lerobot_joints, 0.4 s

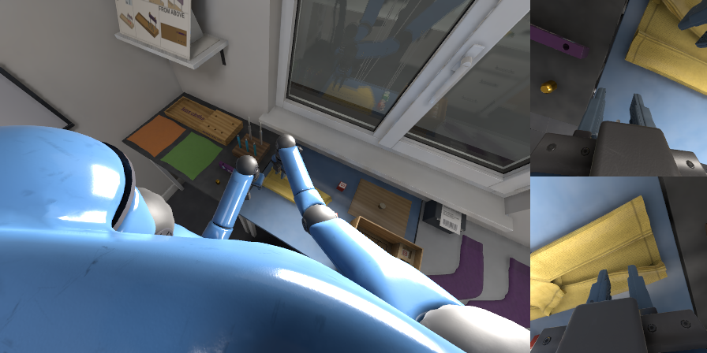R joints -34 34 59 1 -94 -119, 530 92 68, -3 0 -100, 46 89 -2, 27. L joints -5 -7 119 1 -103 5, 416 184 96, 16 -2 -99, 0 -100 2, 37. Torso joints 690. Base. Camera 92 22 838, 45 16 -88, 33 -94 0
{"right_j1.pos": -33.9, "right_j2.pos": 33.8, "right_j3.pos": 58.9, "right_j4.pos": 1.1, "right_j5.pos": -94.3, "right_j6.pos": -118.9, "right_grip.pos": 29, "left_j1.pos": -5.1, "left_j2.pos": -6.9, "left_j3.pos": 119.4, "left_j4.pos": 0.5, "left_j5.pos": -103.0, "left_j6.pos": 5.2, "left_grip.pos": 39, "t1.pos": 690.2, "forward.pos": 0.0, "left.pos": 0.0, "turn_left.pos": 0.0}

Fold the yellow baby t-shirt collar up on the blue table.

{"right_j1.pos": -36.4, "right_j2.pos": 37.7, "right_j3.pos": 50.7, "right_j4.pos": 0.6, "right_j5.pos": -88.9, "right_j6.pos": -124.1, "right_grip.pos": 29, "left_j1.pos": -4.4, "left_j2.pos": -10.1, "left_j3.pos": 122.2, "left_j4.pos": 1.5, "left_j5.pos": -100.0, "left_j6.pos": -3.5, "left_grip.pos": 39, "t1.pos": 690.2, "forward.pos": 0.0, "left.pos": -0.1, "turn_left.pos": 0.0}
